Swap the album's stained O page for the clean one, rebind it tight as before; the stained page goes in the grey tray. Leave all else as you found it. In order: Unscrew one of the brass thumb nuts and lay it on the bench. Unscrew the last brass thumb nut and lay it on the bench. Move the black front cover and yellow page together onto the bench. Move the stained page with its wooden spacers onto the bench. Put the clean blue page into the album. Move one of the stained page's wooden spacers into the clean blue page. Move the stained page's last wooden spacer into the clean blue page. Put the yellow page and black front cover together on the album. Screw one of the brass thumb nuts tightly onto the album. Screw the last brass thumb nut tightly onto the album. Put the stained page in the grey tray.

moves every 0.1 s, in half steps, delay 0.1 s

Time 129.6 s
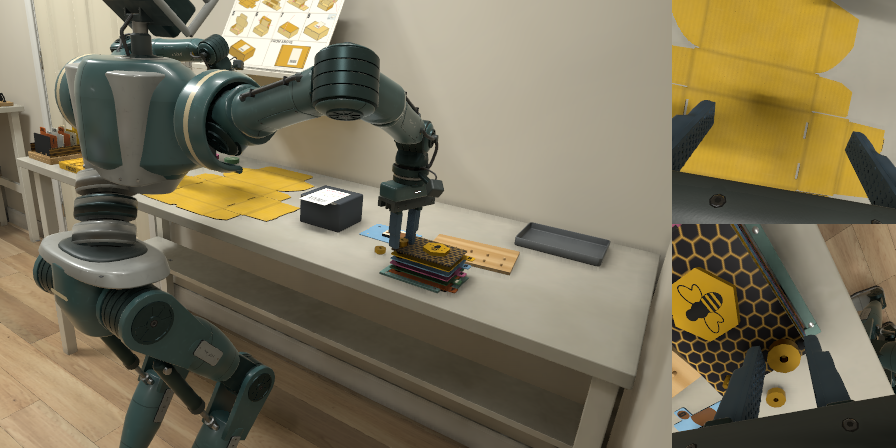C520 R535596484500600500427500431034e501515423 L433564604522593530581500441110e355520623

R500500500502382501500
R500500500502380501500e500512496
R500498500503382499500
R500498500503382499500
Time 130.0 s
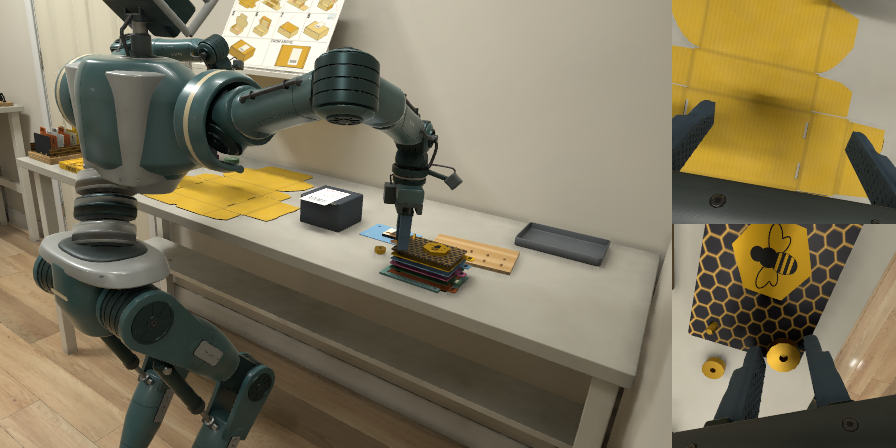C520 R535596484500600500508500400034e501517422 L433564604522593530581500441110e355520623

R500500500500382500500
R502500501500382500500
R502500501500382500500
R500500500500382500500
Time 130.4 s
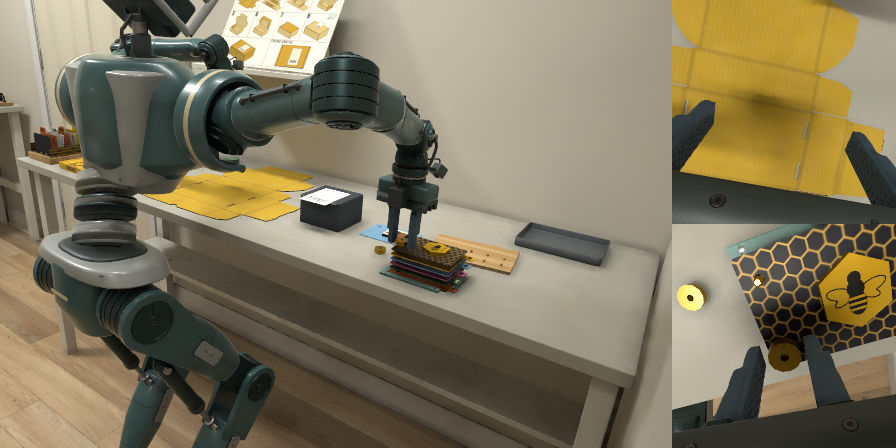C520 R535596484500600500583500445034e501518422 L433564604522593530581500441110e355520623

R498500499502382501500
R500500500502382501500e499510495
R500500500501384498500
R500500500501382498500
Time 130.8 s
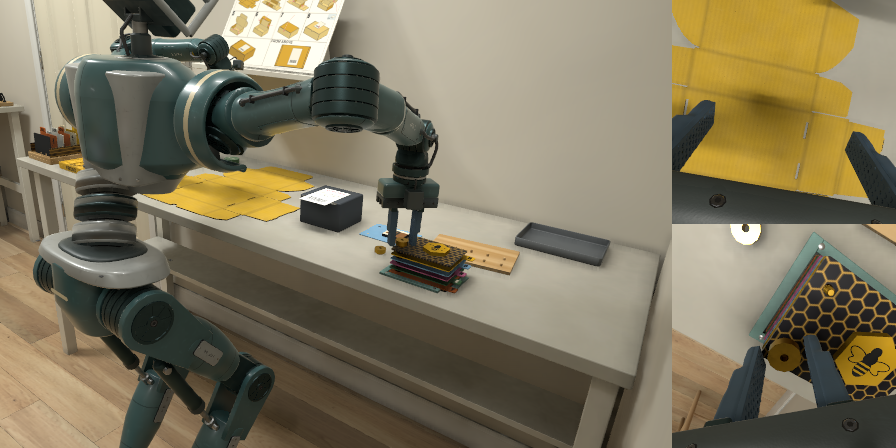C520 R535596484499600500595500530034e501519421 L433564604522593530581500441110e355520623

R500498500500382500500
R500500500500382500500
R500500500502384501500
R500500500502382501500
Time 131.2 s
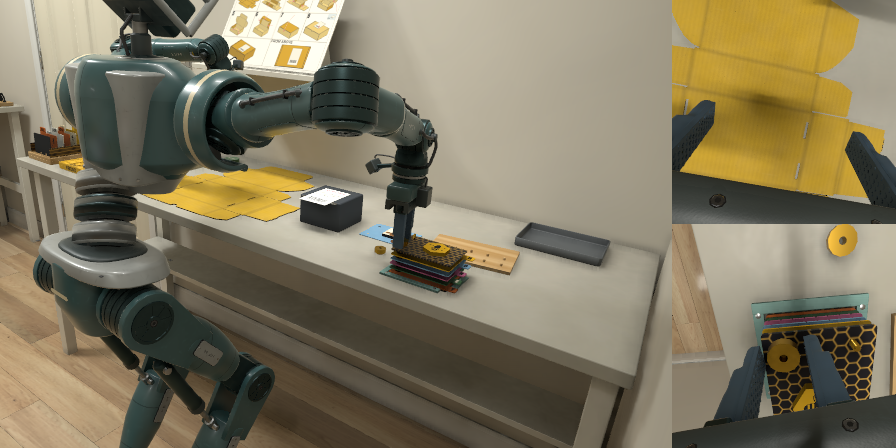C520 R535596484500600500536500593034e501520421 L433564604522593530581500441110e355520623

R500500500500382500500e500512496
R500500500500382500500
R502500501502400501485
R500500500500482500500
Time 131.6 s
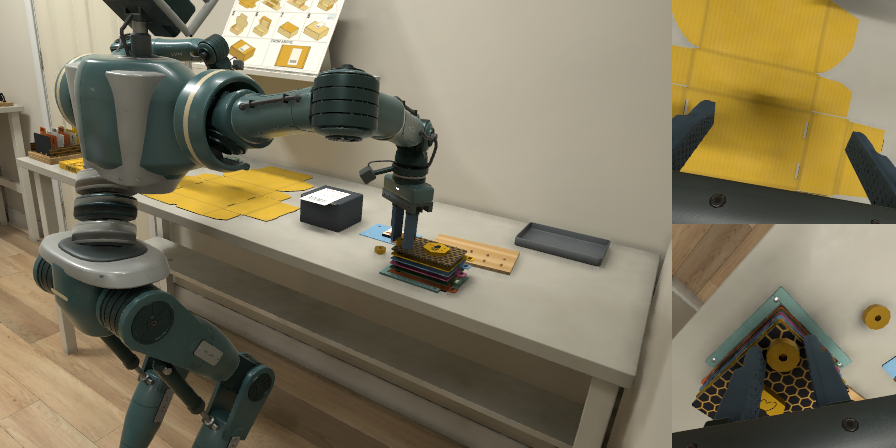C520 R535596484500600500449500586034e501522421 L433564604522593530581500441110e355520623

R500500500500570500500
R500500500500610500500
R500500500498618499500
R500500500498620499500
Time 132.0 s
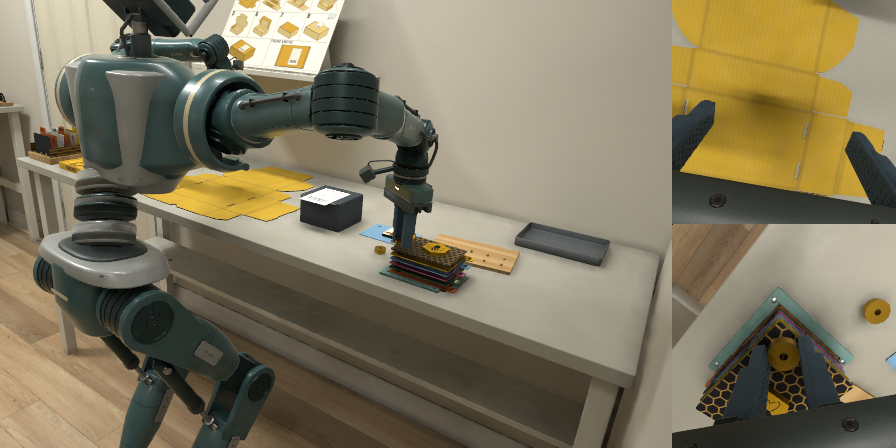C520 R535596484500600500475500597025e501521421 L433564604522593530581500441110e355520623

R500500500498618499490
R500500500498616499500
R500500500499616502500e502502501
R500500500499618502500
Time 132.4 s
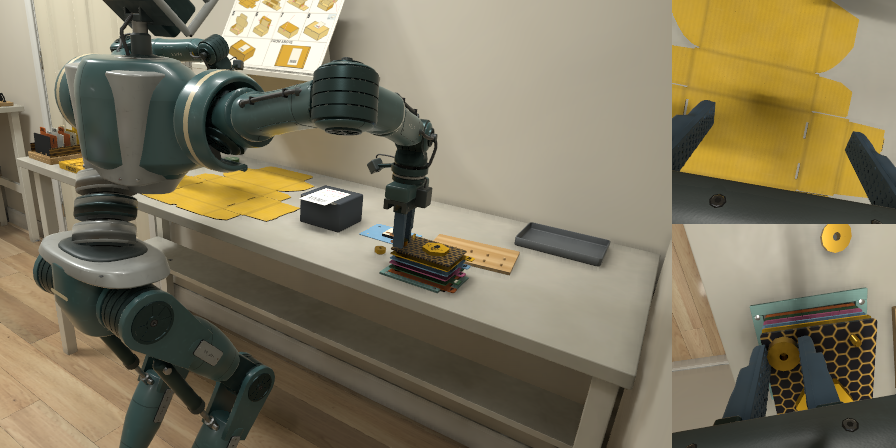C520 R535596484500600500561500580025e501519421 L433564604522593530581500441110e355520623

R500502500497618501500
R500502500497618501500
R500502500499618502500
R500502500500616500500
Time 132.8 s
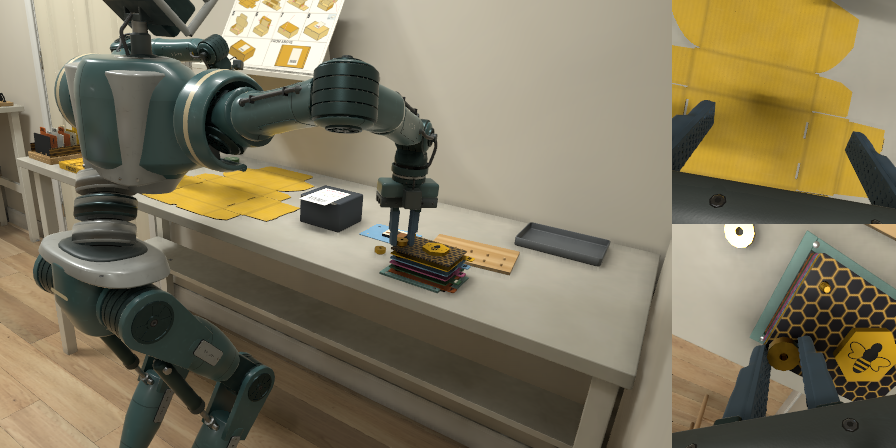C520 R535596484500600500600500502025e501519421 L433564604522593530581500441110e355520623

R501502498499618502500
R500500500499620502500e502502501
R500500500499618502500
R500500500500616500500
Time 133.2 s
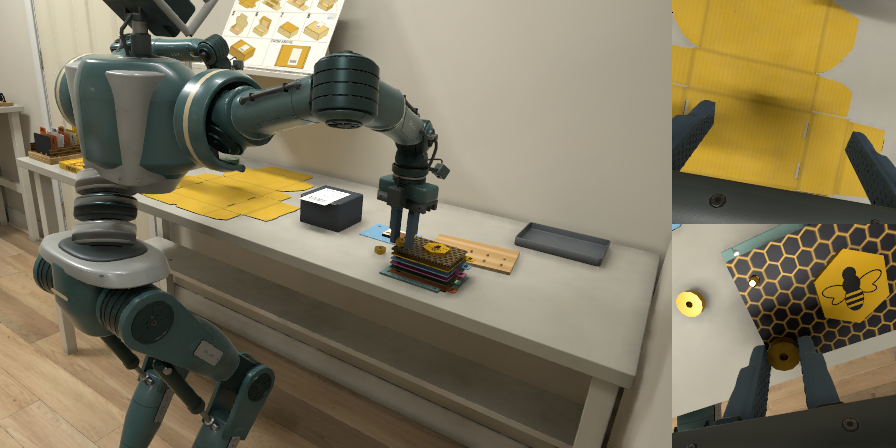C520 R535596484500600500564500423025e501518422 L433564604522593530581500441110e355520623

R500500500498618499500
R500500500497620501500
R501502498499618502500
R501502498498616499500
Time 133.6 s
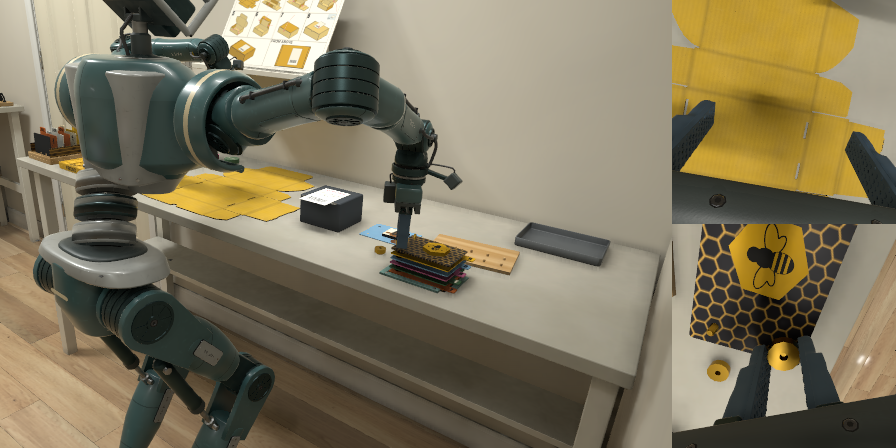C520 R535596484500600500480500402025e501516422 L433564604522593530581500441110e355520623

R501500498497618501500
R500500500497618501500
R500502500497618501500e502496504
R500502500498618499500
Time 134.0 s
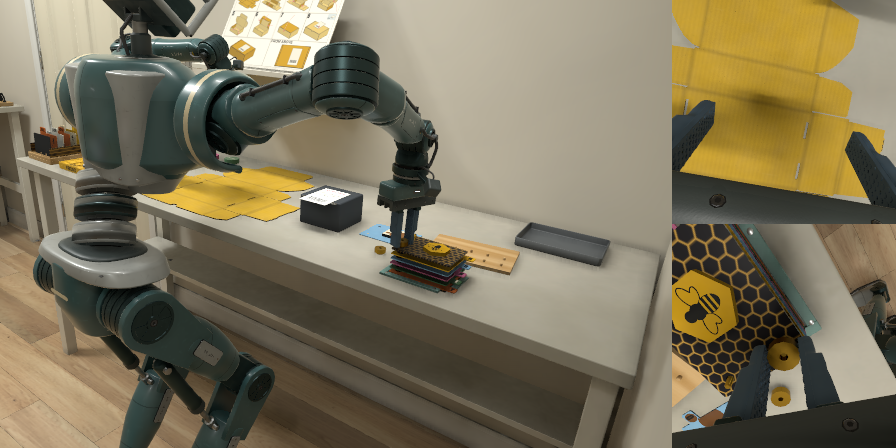C520 R535596484500600500411500454025e501514423 L433564604522593530581500441110e355520623

R498502499499608502500
R500500500499568502500
R498500499500526500500
hold
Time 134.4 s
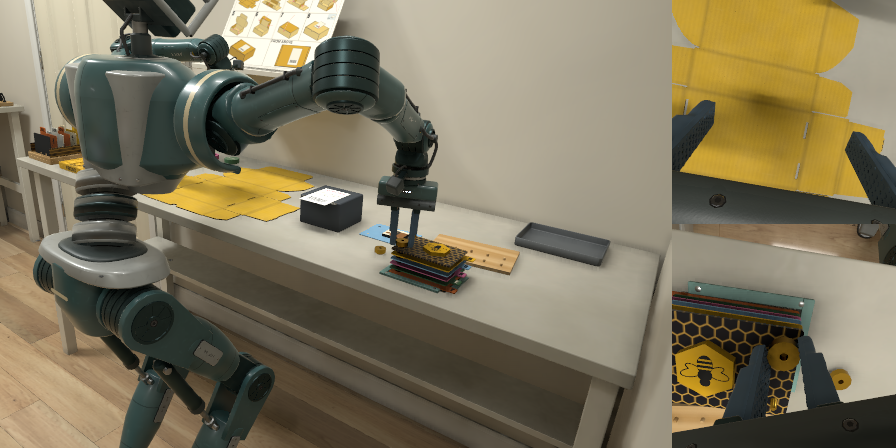C520 R535596484500600500403500526025e501512424 L433564604522593530581500441110e355520623

hold
hold
R500500500500450500510
R500500500500400500509
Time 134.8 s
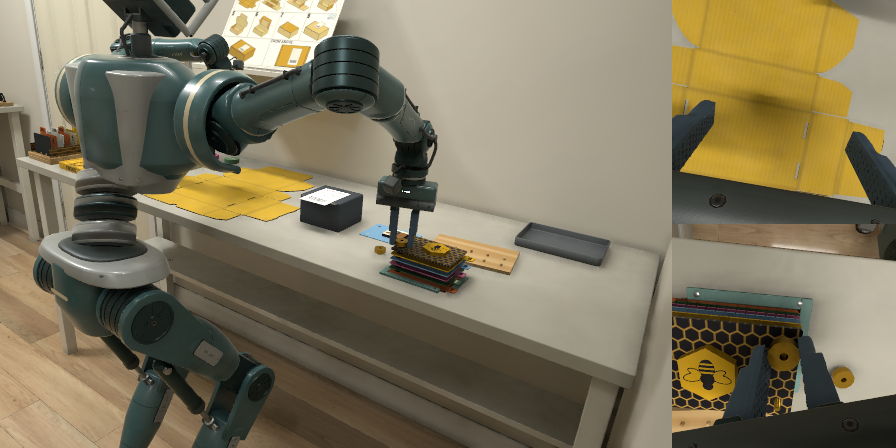C520 R535596484500600500403500523025e500512424 L433564604522593530581500441110e355520623

R502500501502384501500
R502500501502382501500e501516494
R500500500500382500500
R499500502500382500500
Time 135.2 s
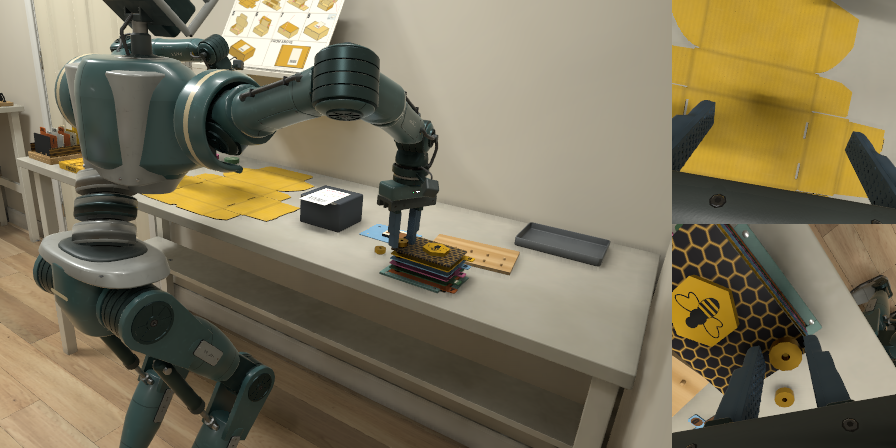C520 R535596484500600500420500440034e501515423 L433564604522593530581500441110e355520623

R500500500502382501500
R500500500502382501500
R500500500500384500500
R500500500500382500500
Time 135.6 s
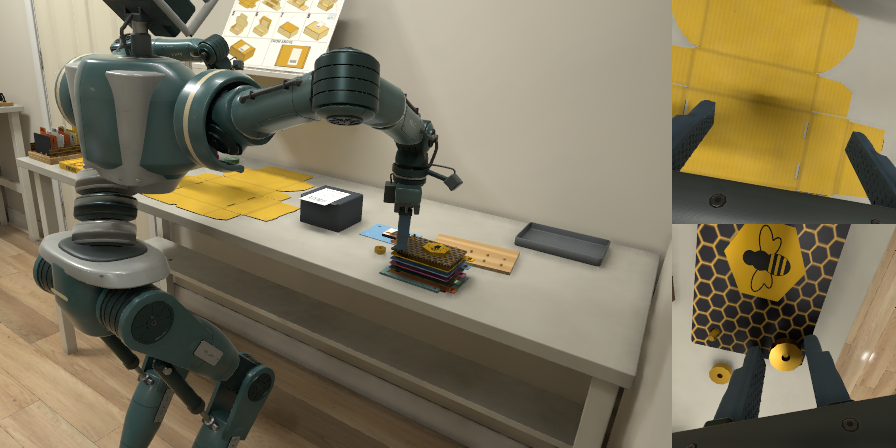C520 R535596484500600500497500400034e501516422 L433564604522593530581500441110e355520623

R500500500502382501500
R500500500502384501500e499510495
R500500500503382499500
R500500500501382498500
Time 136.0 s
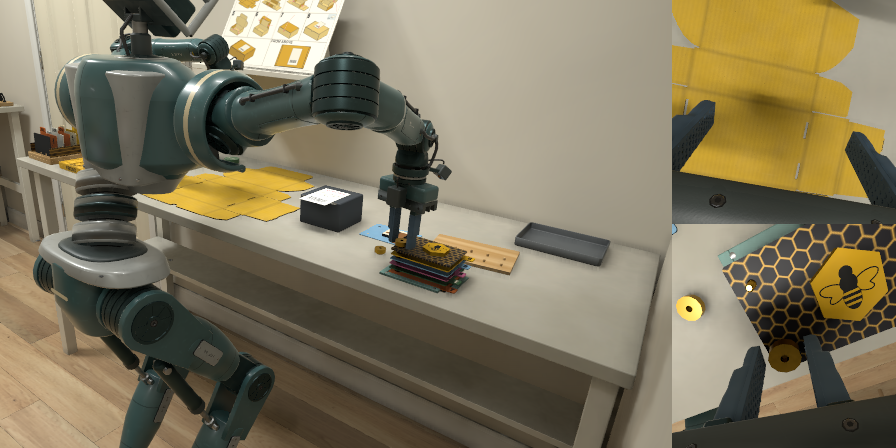C520 R535596484500600500577500436034e501518422 L433564604522593530581500441110e355520623

R500500500500384500500
R500500500500382500500
R500500500500380500500
R500500500500380500500
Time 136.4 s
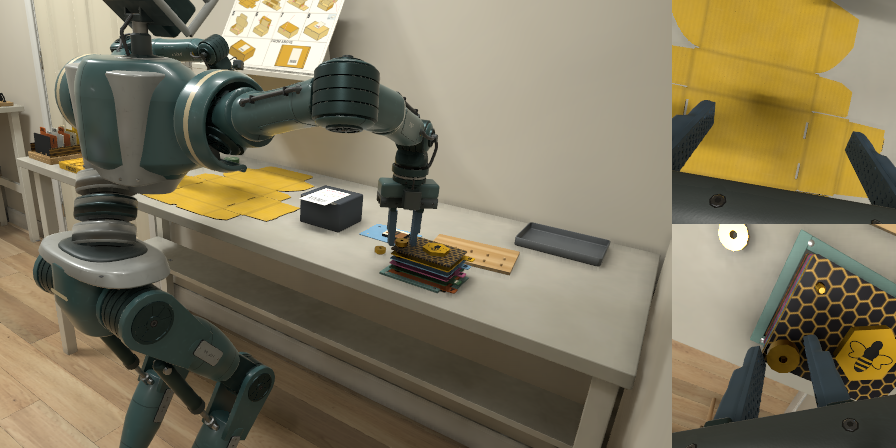C520 R535596484500600500598500519034e501519421 L433564604522593530581500441110e355520623

R500500500502382501500e499510495
R500500500502384501500
R500500500500384500500
R500500500500384500500
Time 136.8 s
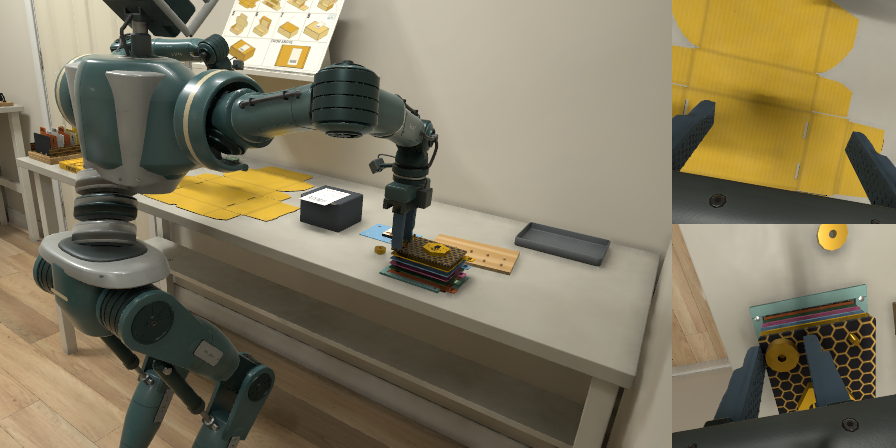C520 R535596484500600500546500589034e501520421 L433564604522593530581500441110e355520623

R500500500503382499500
R500500500502382501500
R500500500500382500500
R502500501502398501485
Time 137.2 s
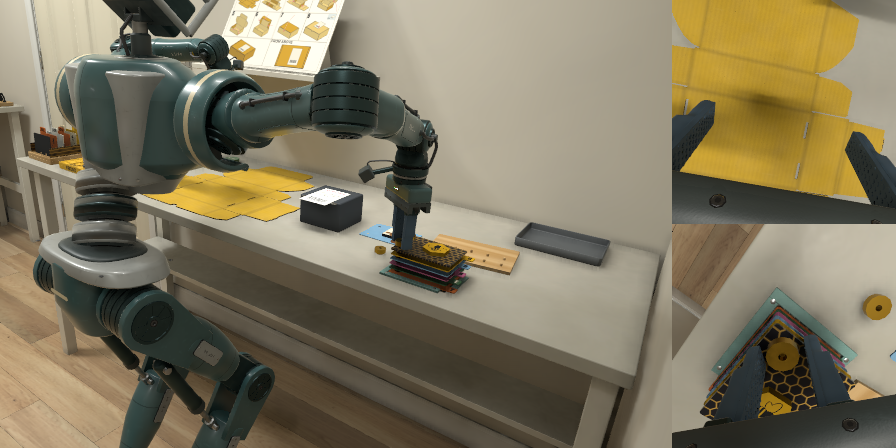C520 R535596484500600500459500591034e501521421 L433564604522593530581500441110e355520623

R500500500502482501500
R500500500500572500500e498502496
R500500500498610499500
R500500500498618499500
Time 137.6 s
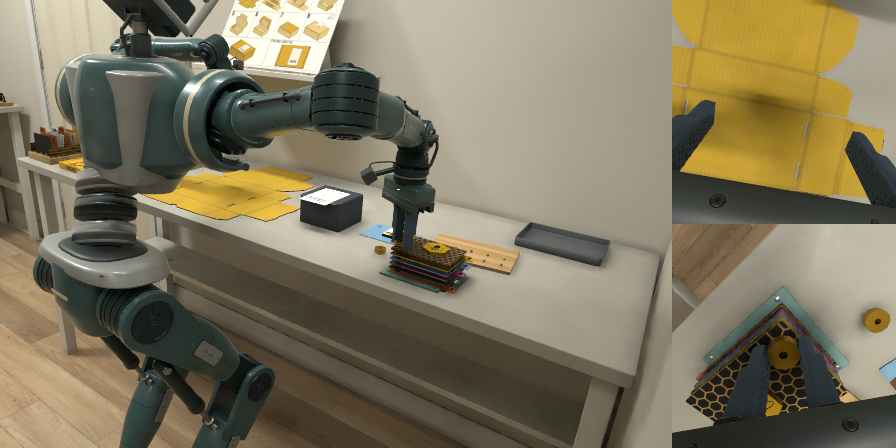C520 R535596484500600500465500594025e501521421 L433564604522593530581500441110e355520623

R500500500498618499500
R500500500498618499490
R500500500497618501500
R499502502499618502500
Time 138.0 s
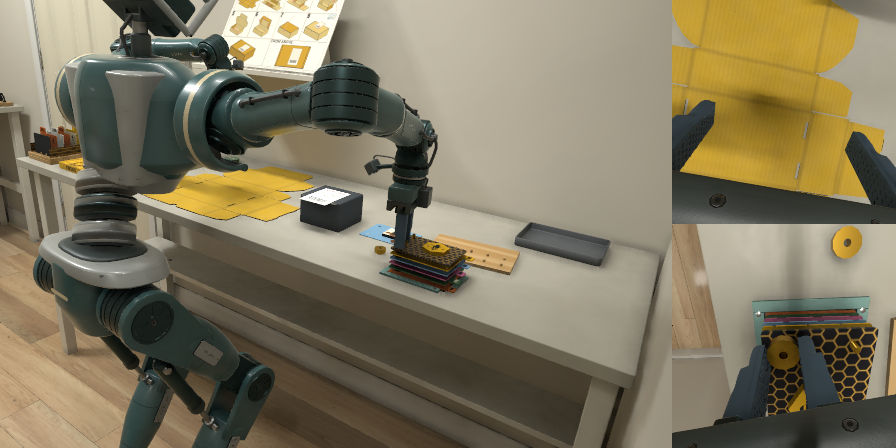C520 R535596484500600500551500586025e501520421 L433564604522593530581500441110e355520623

R499502502500618500500e500502500
R499502502498618499500
R499502502499618502500
R499502502499618502500
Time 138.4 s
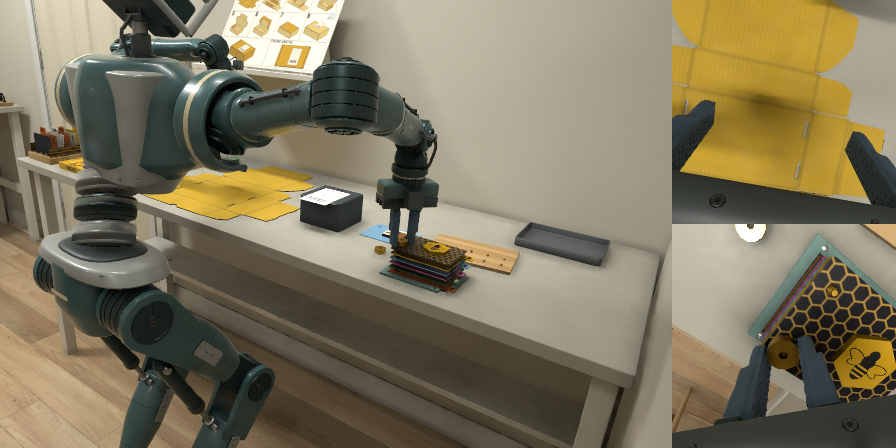C520 R535596483500600500599500514025e501519421 L433564604522593530581500441110e355520623

R501502503500618500500
R502502501500618500500
R502502501499618502500
R502502501499618502500
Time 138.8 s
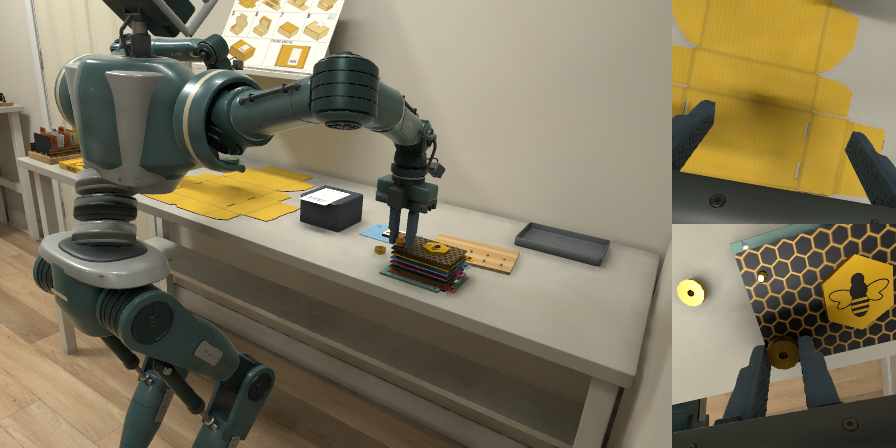C520 R535596484500600500573500431025e501518422 L433564604522593530581500441110e355520623

R502502501500618500500
R503502499500618500500e500500500
R503500499498618499500
R501502498498618499500
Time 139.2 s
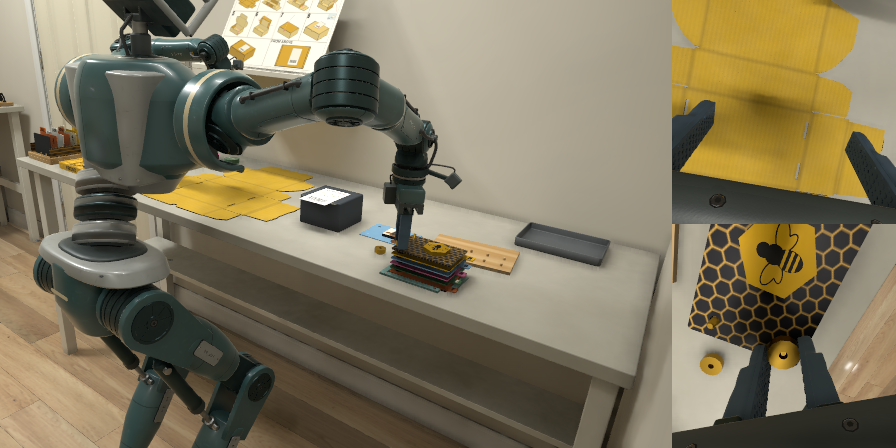C520 R535596484500600500491500400025e501517422 L433564604522593530581500441110e355520623

R501502498498618499500
R501502498497618501500
R501502498497618501500
R499502497497618501500
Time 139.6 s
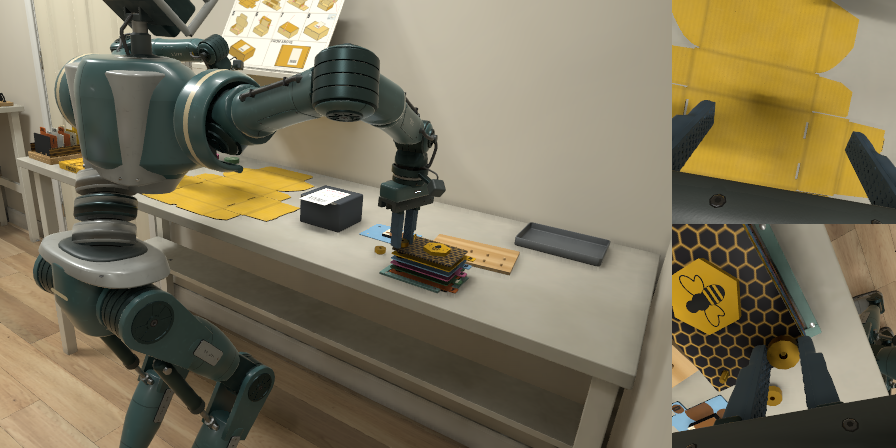C520 R535596484500600500417501445025e501515423 L433564604522593530581500441110e355520623

R498502499499618502500
R498502499499600502510
R498502499499518502509
R500500500500430500500e500512496
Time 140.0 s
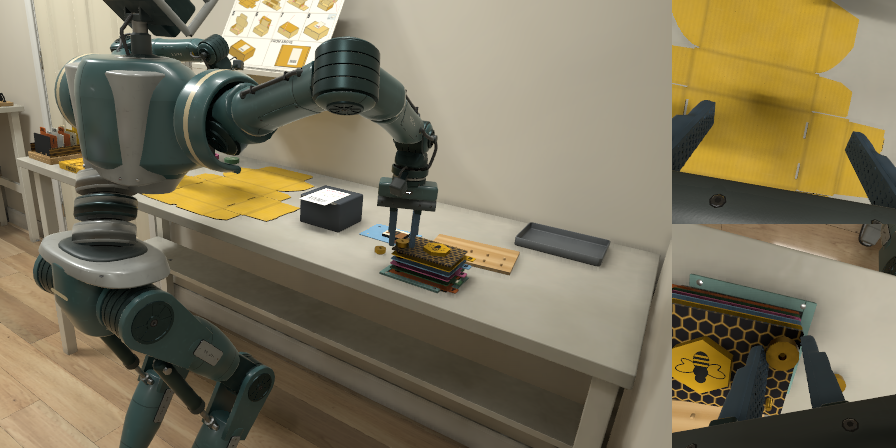C520 R535596484500600500401500516034e501513424 L433564604522593530581500441110e355520623

R502498501502390501500
R499500502502382501500
R500500500500382500500
R500500500500382500500
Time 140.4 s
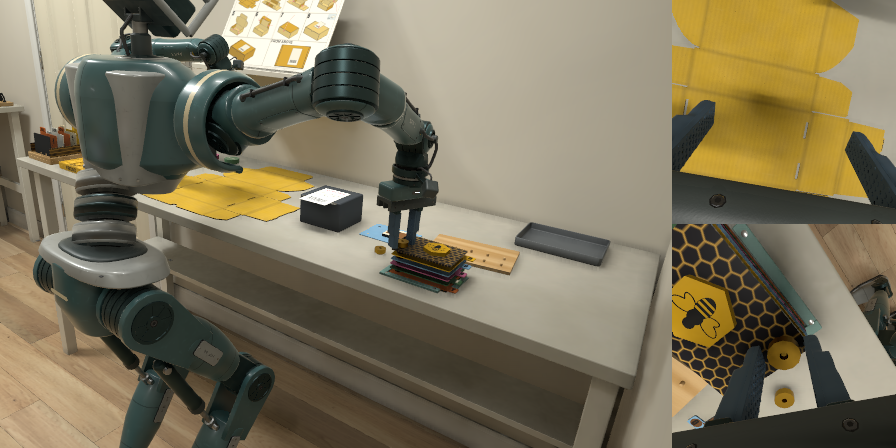C520 R535596484500600500420500440034e501515423 L433564604522593530581500441110e355520623

R500500500502382501500
R500500500502380501500
R500500500502382501500
R500500500501384498500
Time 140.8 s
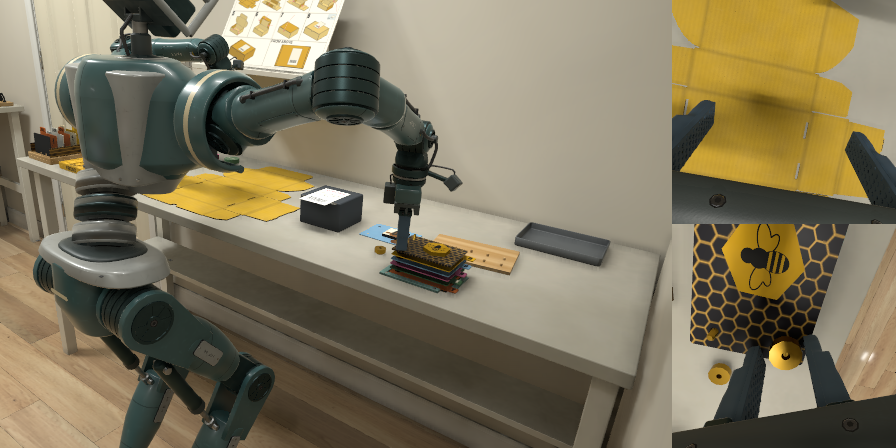C520 R535596484500600500498500400034e501516423 L433564604522593530581500441110e355520623

R500500500501382498500e499512495
R500500500500382500500
R502500501502382501500
R500500500502382501500
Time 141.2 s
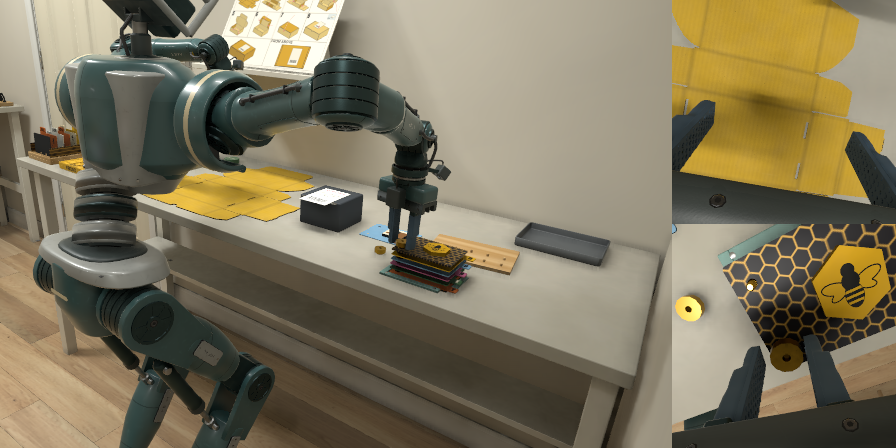C520 R535596484500600500577500436034e501518422 L433564604522593530581500441110e355521623

R500500500500382500500
R500500500500382500500
R500500500500382500500
R500500500500384500500
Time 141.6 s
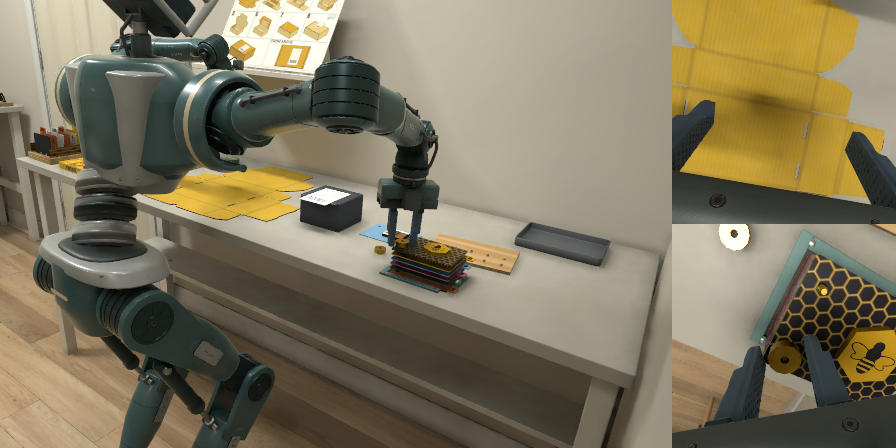C520 R535596484500600500598500520034e501519422 L433564604522593530581500441110e355520623

R500500500502384501500
R500500500503384499500e498506496
R500498500503384499500
R500500500500382500500
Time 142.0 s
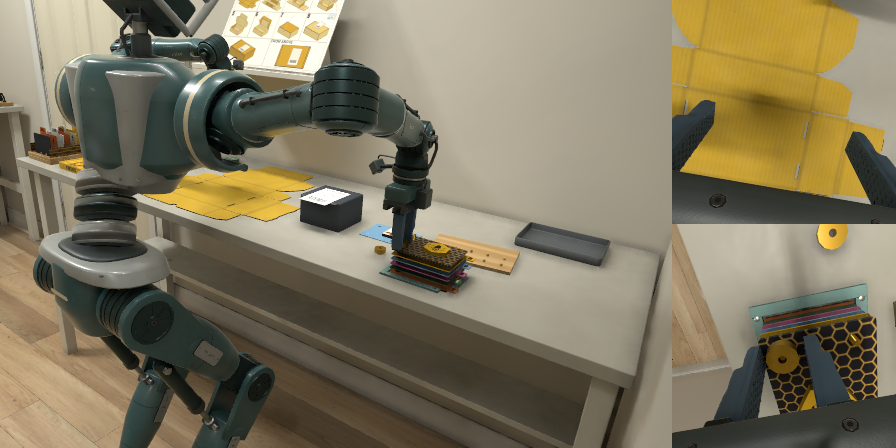C520 R535596484500600500546500589034e501520421 L433564604522593530581500441110e355520623

R500500500500382500500
R500500500502382501500
R500500500502382501500
R500500500501390498500e499510497
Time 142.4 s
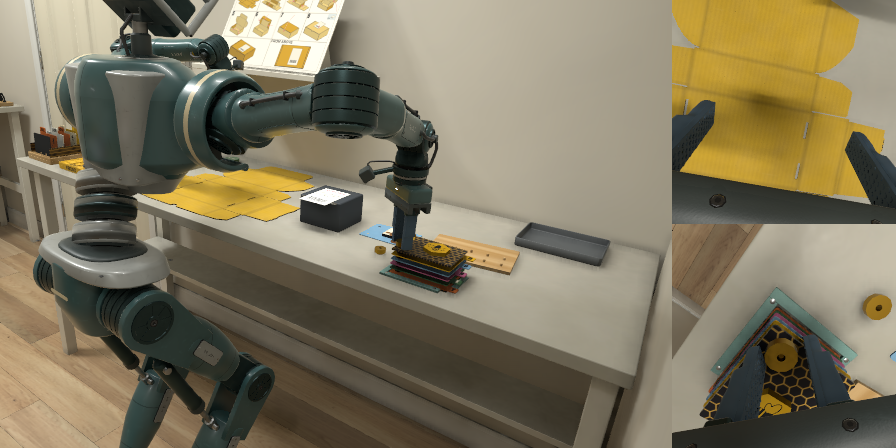C520 R535596484499600500459500591034e501521421 L433564604522593530581500441110e355520623

R500500500501434498500
R500500500500476500500
hold
hold
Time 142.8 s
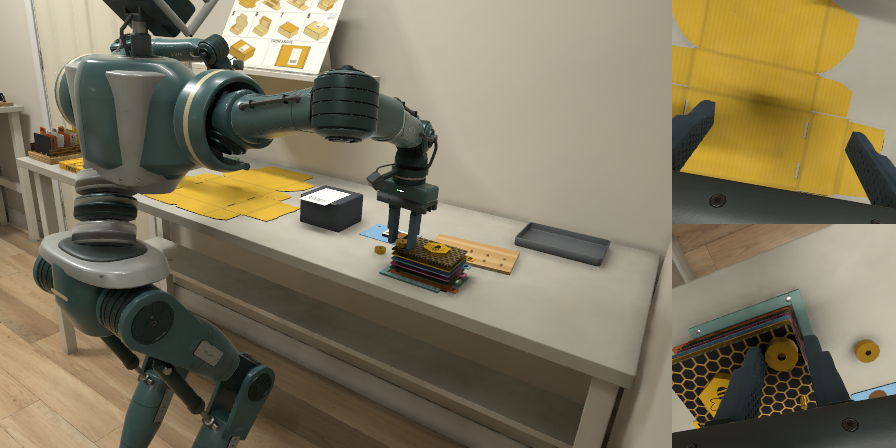C520 R535596484500600500426500567034e501522420 L433564604522593530581500441110e355520623

R501500498
R502500497500508500485
R501500498500550500500
R500500500500594500500
R500500500500614500500
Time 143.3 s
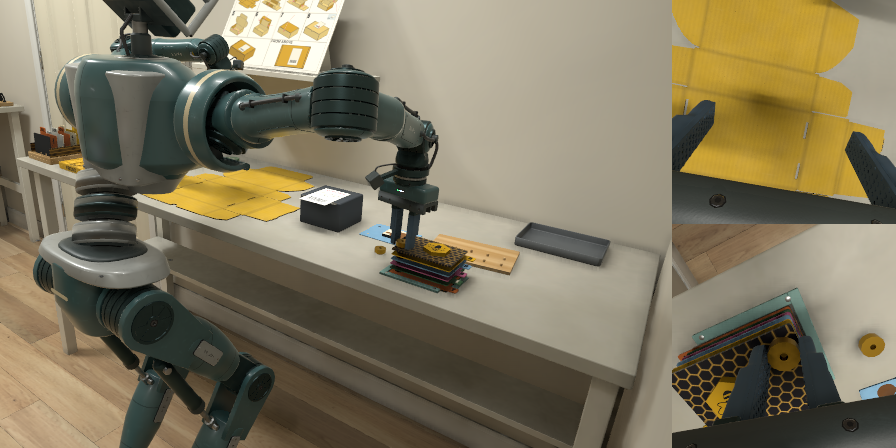C520 R535596483500600500438500578025e501522420 L433564604522593530581500441110e355520623

R500500500500618500500
R500500500498618499500
R500500500497618501490
R500500500499616502500
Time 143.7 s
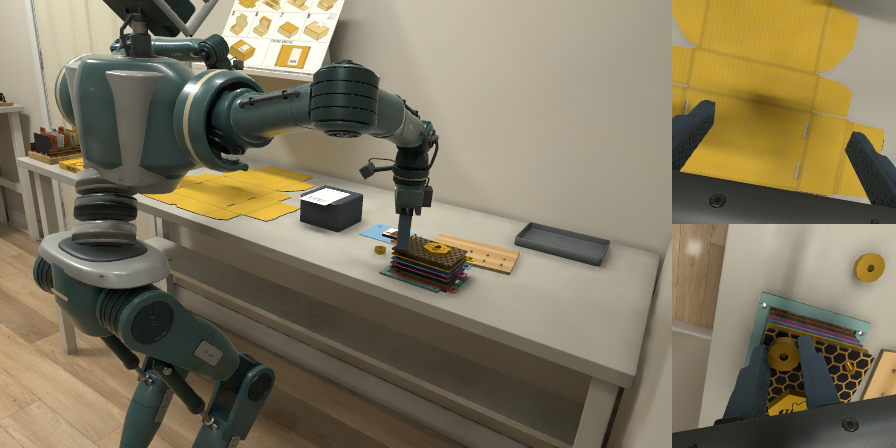C520 R535596483500600500521500598025e500520421 L433564604522593530581500441110e355520623

R500500500500618500500e500502500
R501500498498618499500
R501500498497618501500
R500500500499618502500
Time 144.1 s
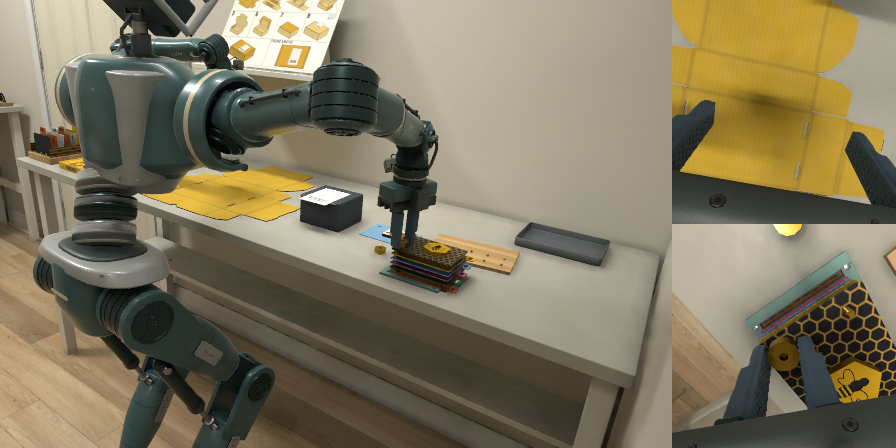C520 R535596483500600500589500545025e500520421 L433564604522593530581500441110e355520623

R500502500499618502500
R500502500499618502500
R500500500499618502500
R501500498500618500500
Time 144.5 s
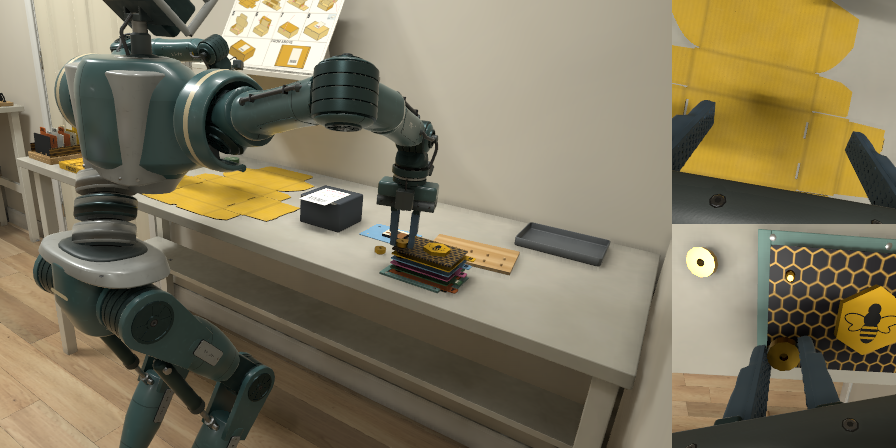C520 R535596483500600500591500458025e501518422 L433564604522593530581500441110e355520623

R500502500498620499500
R502500501498618499500e502500501
R502500501500618500500
R503502499500618500500
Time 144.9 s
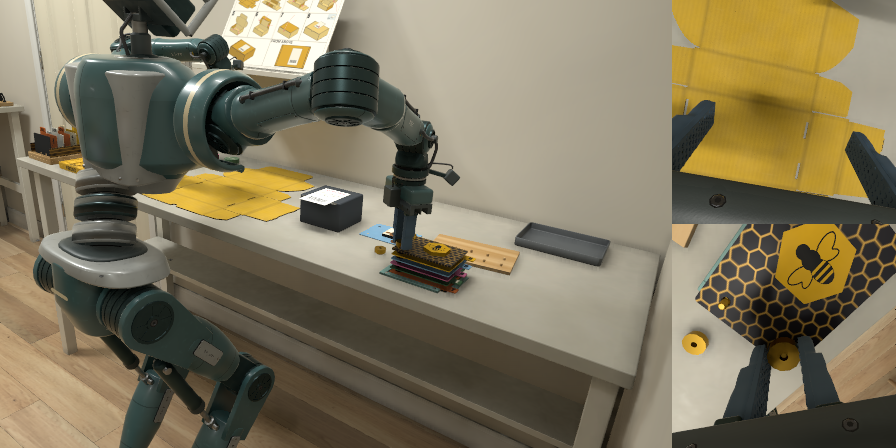C520 R535596483500600500524500403025e501517422 L433564604522593530581500441110e355520623

R501502498497618501500
R501500498497618501500
R501502498497618501500
R501502498498616499500
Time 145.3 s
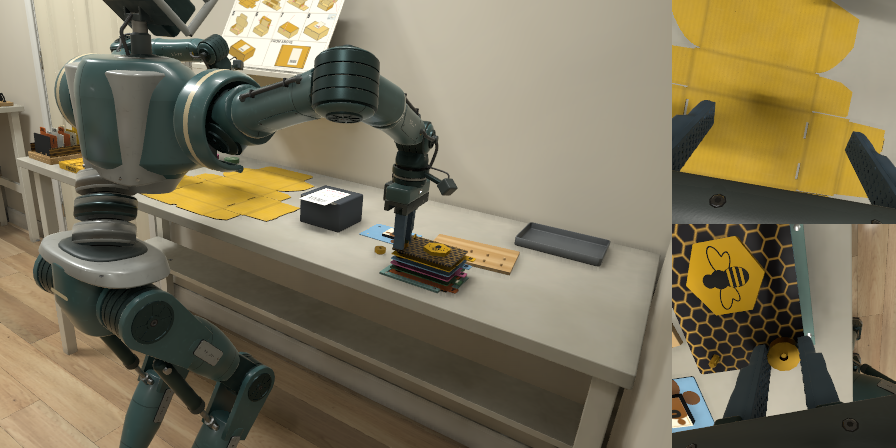C520 R535596483500600500439500421025e501515423 L433564604522593530581500441110e355520623

R501502498498616499500
R501502498497618501500
R501500498499602502510e500500500
R501500498500518500500
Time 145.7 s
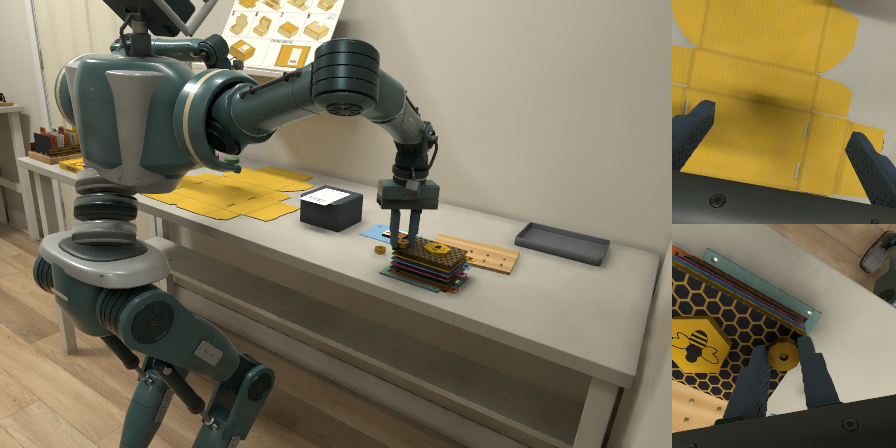C520 R535596483500600500400500497025e501513424 L433564604522593530581500441110e355520623

R500502500500430500500
R499500502500390500500
R499500502502382501500
R500500500502382501500
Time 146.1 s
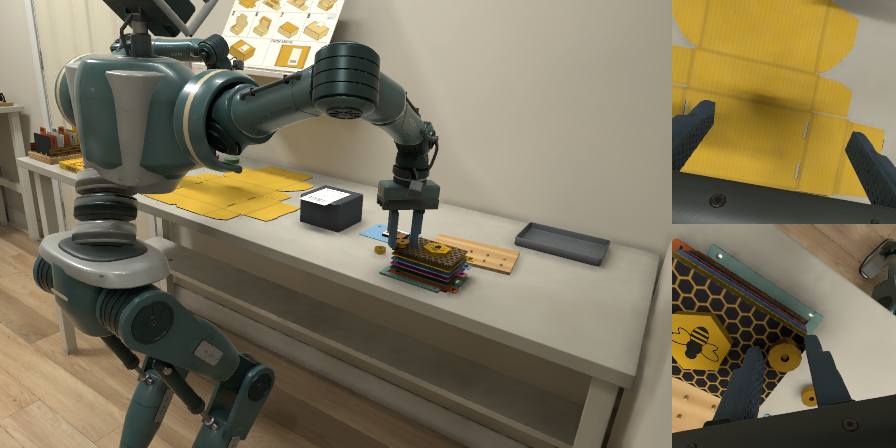C520 R536596483500600500405500469035e501514423 L433564604522593530581500441110e355520623

R500500500500382500500
R500500500500382500500
R500500500500384500500
R500500500500384500500
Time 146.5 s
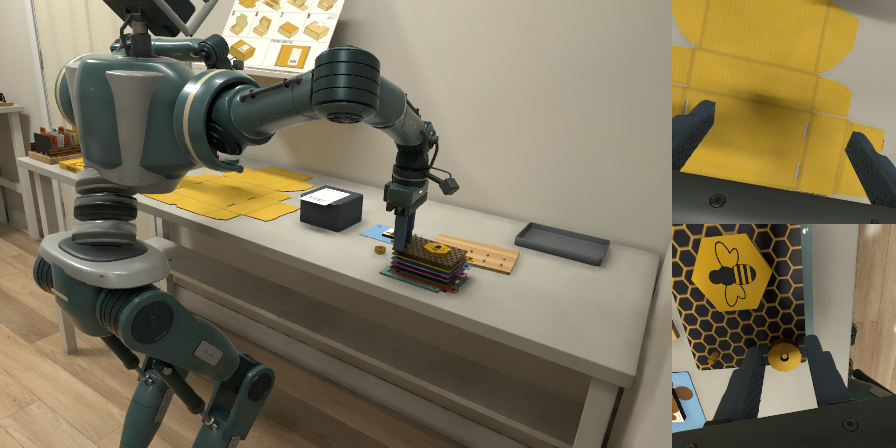C520 R535596483500600500465500406035e501516423 L433564604522593530581500441110e355520623

R500500500502382501500e500512496
R500500500502382501500
R500500500500382500500
R500500500500380500500
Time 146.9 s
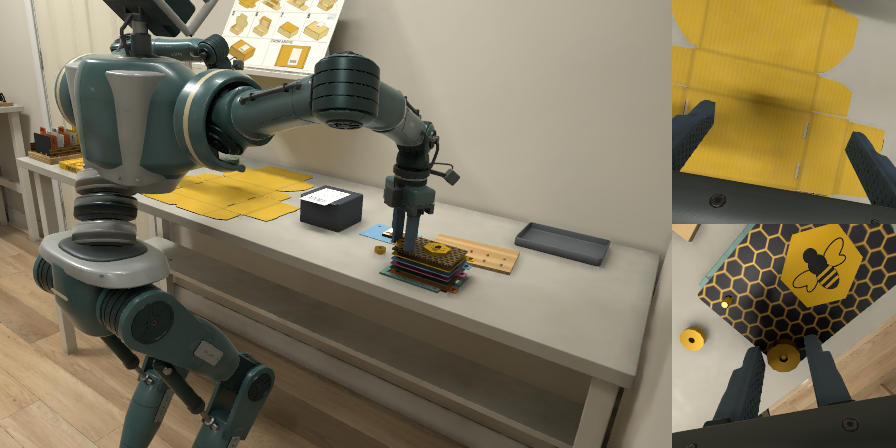C520 R536596483500600500550500414035e501518422 L433564604522593530581500441110e355520623

R500500500502382501500
R500500500502382501500
R500500500503382499500
R500500500501384498500
